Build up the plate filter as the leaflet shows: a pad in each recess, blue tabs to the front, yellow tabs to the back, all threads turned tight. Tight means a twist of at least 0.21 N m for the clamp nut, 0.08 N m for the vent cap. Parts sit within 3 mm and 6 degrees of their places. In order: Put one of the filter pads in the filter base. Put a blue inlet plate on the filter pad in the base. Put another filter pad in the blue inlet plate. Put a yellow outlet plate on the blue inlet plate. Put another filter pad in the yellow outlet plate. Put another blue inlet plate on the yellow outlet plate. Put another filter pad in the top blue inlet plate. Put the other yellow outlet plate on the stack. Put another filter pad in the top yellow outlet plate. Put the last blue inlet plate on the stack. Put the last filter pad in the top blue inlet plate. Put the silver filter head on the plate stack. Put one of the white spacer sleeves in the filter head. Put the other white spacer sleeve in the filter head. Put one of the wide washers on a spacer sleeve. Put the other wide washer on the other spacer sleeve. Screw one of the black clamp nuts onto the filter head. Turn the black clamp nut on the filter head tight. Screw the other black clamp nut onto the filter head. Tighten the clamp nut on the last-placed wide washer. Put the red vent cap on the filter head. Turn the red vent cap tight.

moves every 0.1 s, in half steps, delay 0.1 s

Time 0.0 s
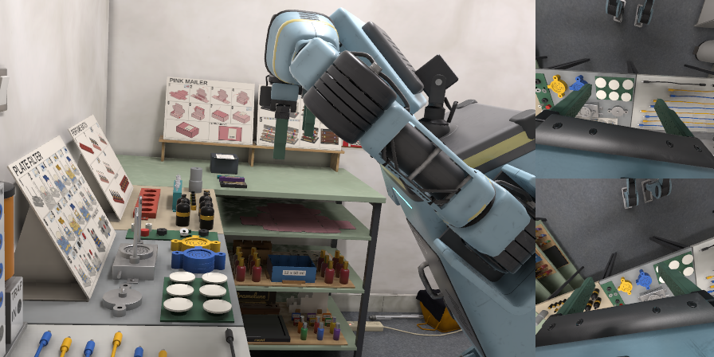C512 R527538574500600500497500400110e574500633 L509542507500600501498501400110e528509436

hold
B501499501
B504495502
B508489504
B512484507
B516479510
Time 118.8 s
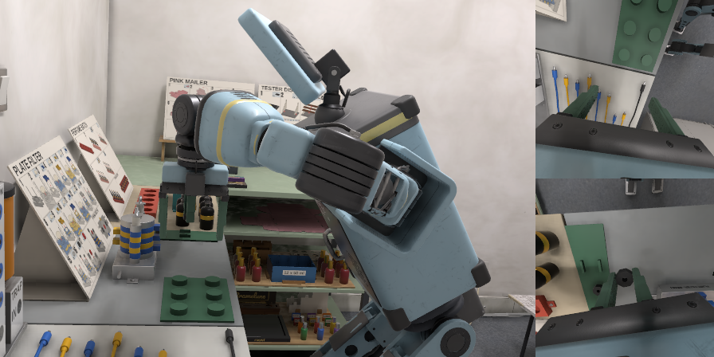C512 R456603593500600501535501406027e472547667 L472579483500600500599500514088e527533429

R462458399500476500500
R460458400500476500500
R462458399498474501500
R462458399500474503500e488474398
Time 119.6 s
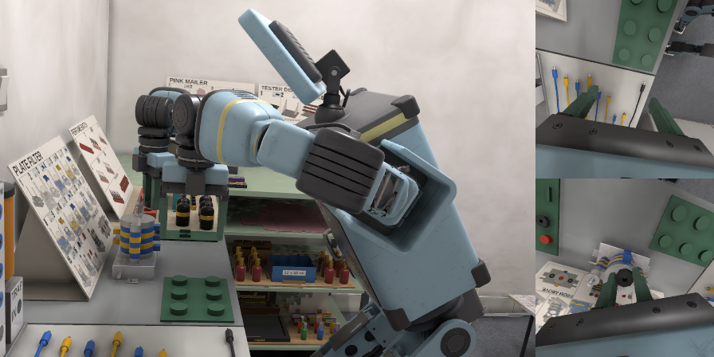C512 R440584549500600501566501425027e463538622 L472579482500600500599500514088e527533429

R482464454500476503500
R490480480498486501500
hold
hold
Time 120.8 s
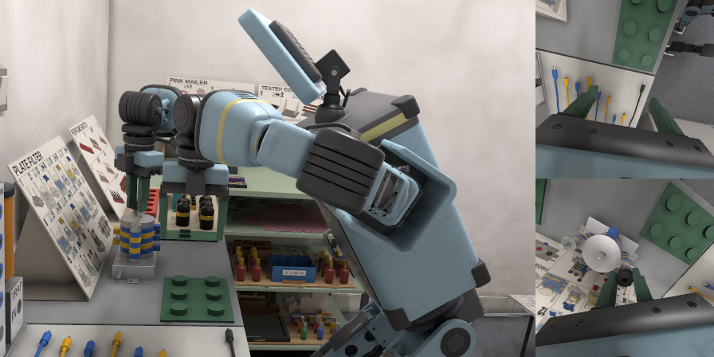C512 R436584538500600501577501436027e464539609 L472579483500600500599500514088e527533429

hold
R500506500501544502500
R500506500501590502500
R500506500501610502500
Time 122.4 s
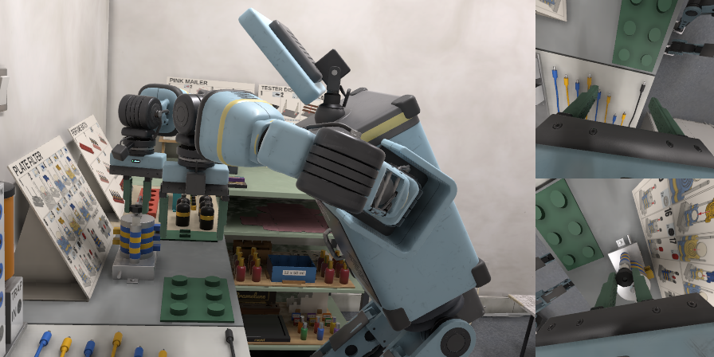C512 R436585538500600501400499509027e465534609 L473579482500600500599500514088e527533429

R500504500501610502500
R500504500501612502500e506482495
R500504500501612502500
R500504500501610502500
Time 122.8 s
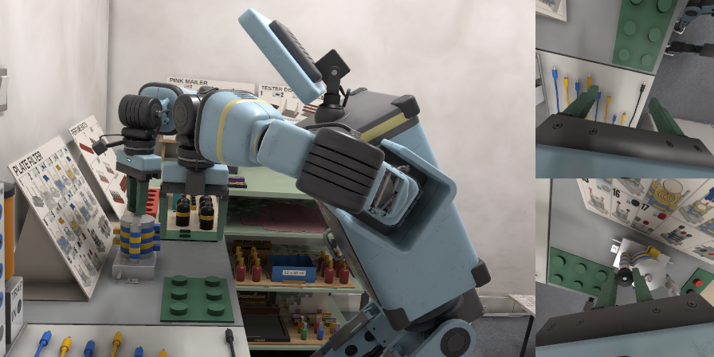C512 R436585538499600501439499579027e466531609 L472579483500600500599500514088e527533429

R500504500500610500500
R500504500500610500500
R500504500503610500500
R500504500500610500500e509480491
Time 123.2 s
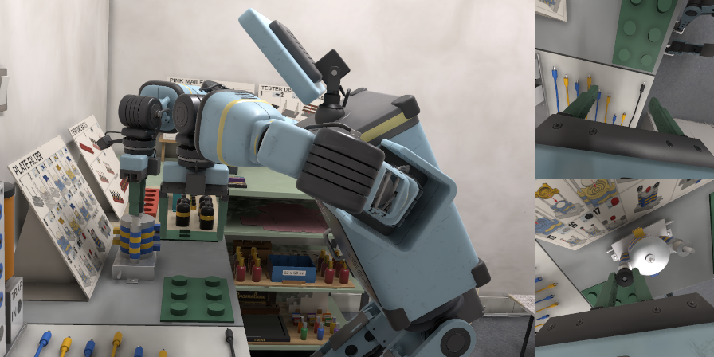C512 R436585538499600501505499600027e467528608 L472579483500600500599500514088e527533429

R500504500500610500500
R500504500500610500500
R500504500500612500500
R500504500500610500500
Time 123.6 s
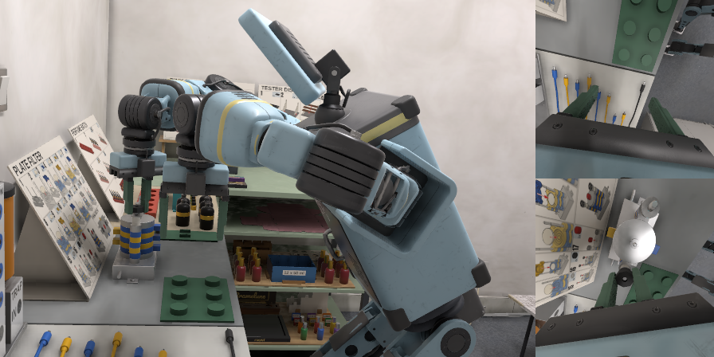C512 R436585538499600501576500565027e469524607 L473579482500600500599500514088e527534429

R500504500501604502500
R500504500500568500500
R500504500500526500500
hold
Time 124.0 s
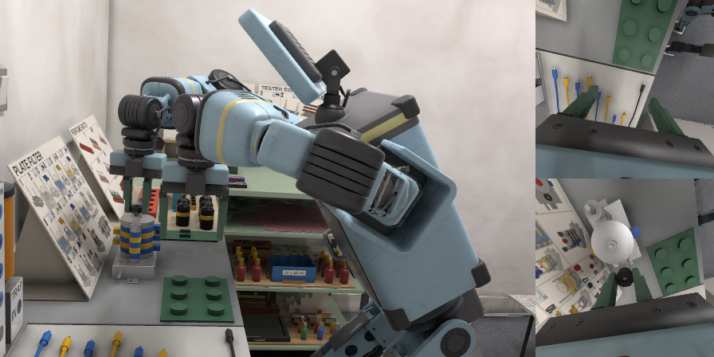C512 R436585538499600501600501493027e471521606 L473579482500600500599500514088e527533429

hold
R500504500500500500510
R500504500500500500509
hold
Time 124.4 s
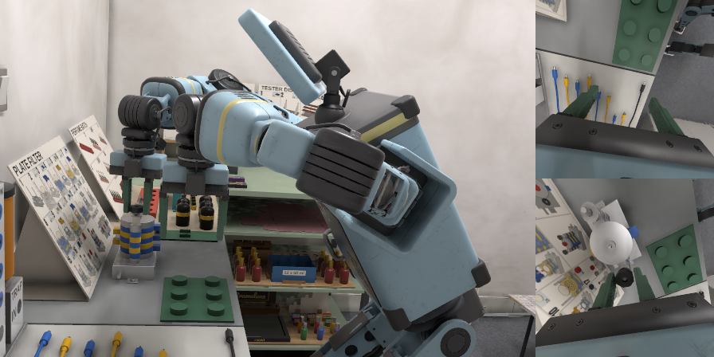C512 R436585538499600501600501491036e471521606 L472579482500600500599500514088e527533429

hold
R500498500500476500500
R500498500500434500500
R500500500500404500500
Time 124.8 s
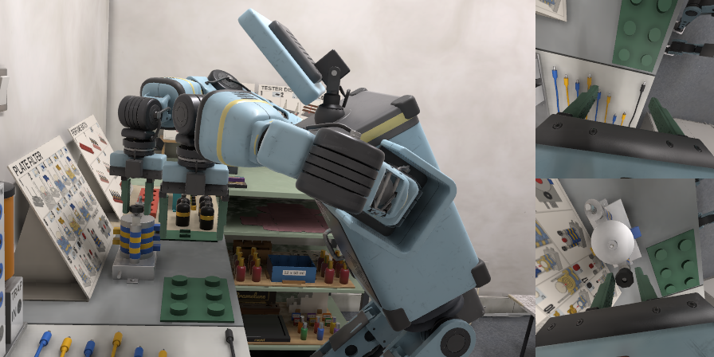C512 R436585538499600501600501504036e471522606 L472579482500600500599500514088e527533429

R500502500502396499500
R500500500502396499500
R500500500500394500500e494510502
R500500500500394500500
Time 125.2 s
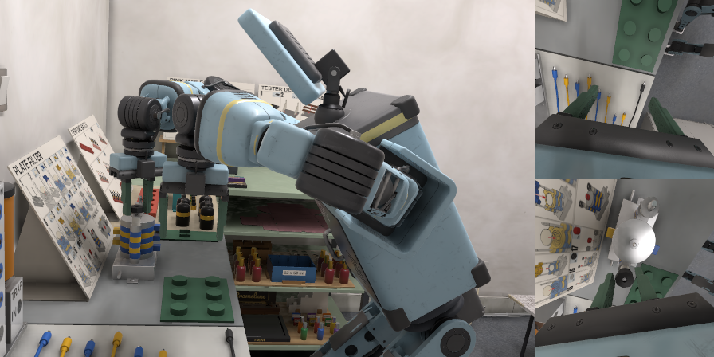C512 R436585538500600502569499572036e469526607 L472579482500600500599500514088e527533429

R500500500500394500500
R500500500500394500500
R500500500500394500500
R500500500500392500500
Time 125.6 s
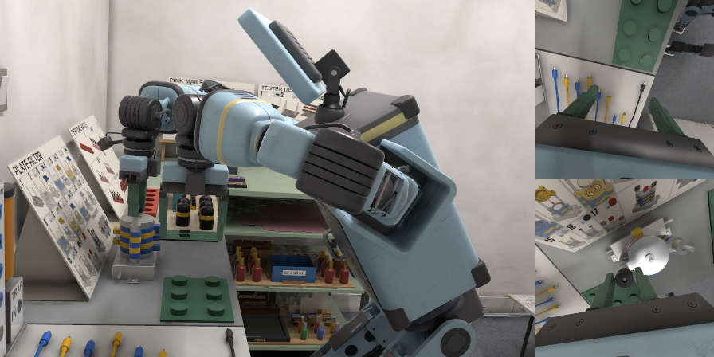C512 R436585538499600501508499600036e467528608 L472579482500600500599500514088e527533429

R500502500500392497500
R500500500502394499500
R500500500500394500500
R500500500500394500500
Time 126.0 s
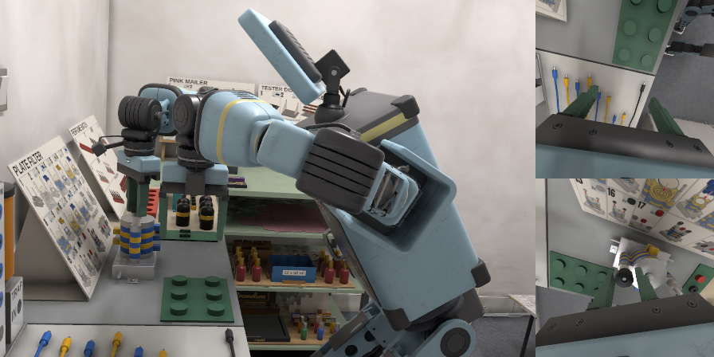C512 R436585538499600502427498569036e466532609 L472579482500600500599500514088e527533429

R500500500500394500500e497506500
R502500499500394497500
R500500500502394499500
R500502500500394500500
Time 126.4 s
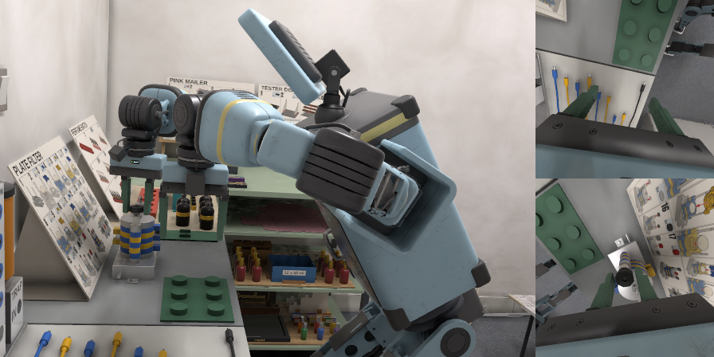C512 R436585538500600502400500498036e465534609 L472579482500600500599500514088e527533429

R500500500499394498500
R498500501500394500500
R499500498500394500500
R500500500502392499500
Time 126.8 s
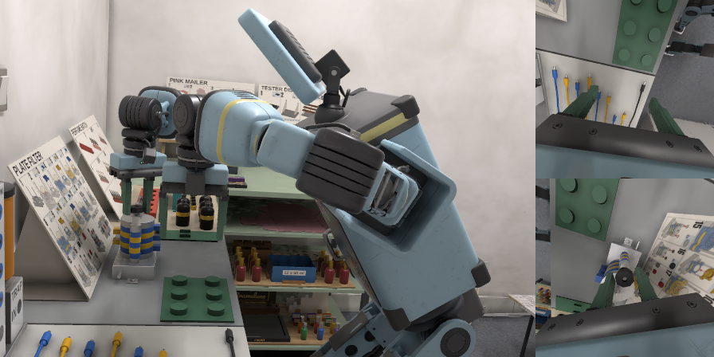C512 R436585538499600501431500428036e465537609 L472579483500600500599500514088e527533429

R500500500502394499500e500500497
R500500500500394500500
R502500499500394500500
R500502500502394499500
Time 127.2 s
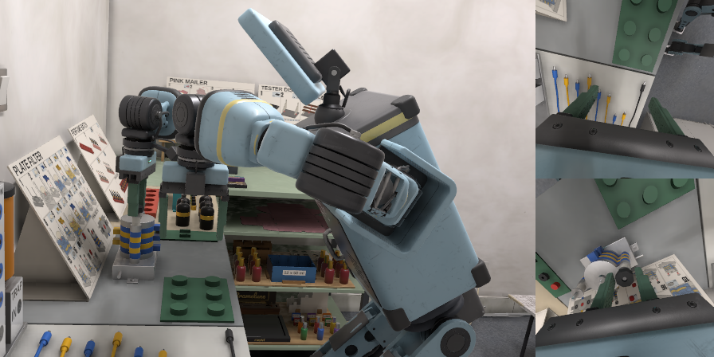C512 R436585538499600501503501400036e464537609 L472579482500600500599500514088e527533429

R500500500502394499500
R500500500499418498500
R500500500500460500500
hold
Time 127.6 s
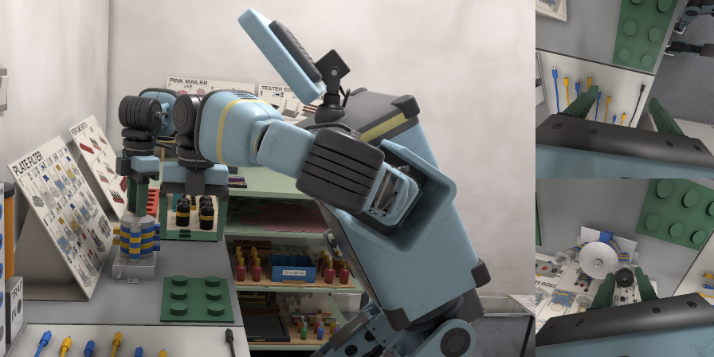C512 R436585538499600501560501420036e464540609 L472579482500600500599500514088e527533429

hold
R500500500500500500480
hold
hold
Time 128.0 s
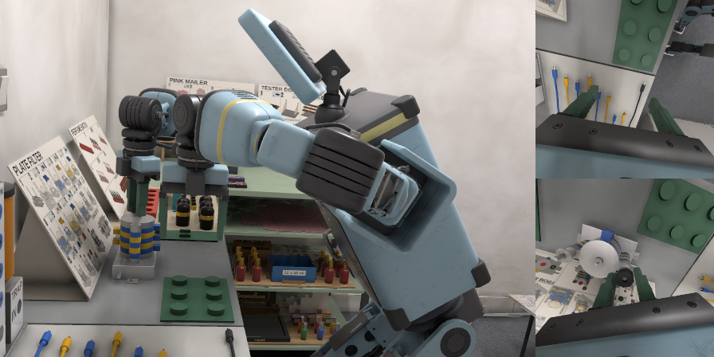C512 R436585538499600501564502423032e464540609 L472579482500600500599500514088e527533429

hold
R500500500500524500500
R500500500500566500500
R500500500500598500500
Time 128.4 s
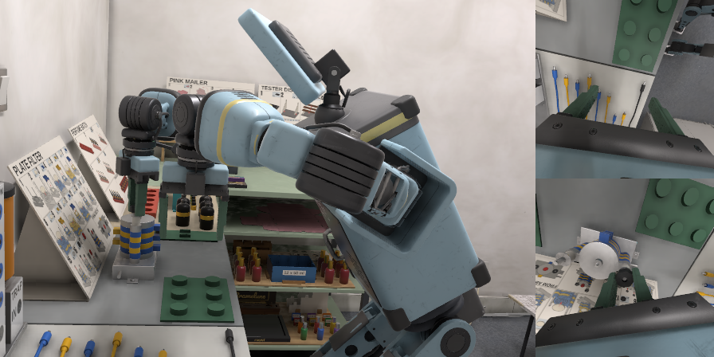C512 R436585538499600501554502416027e464539609 L472579482500600500599500514088e527533429

R500500500498608501500
R500500500498608501500
R500500500500608500500e504486502
R500500500498610501500
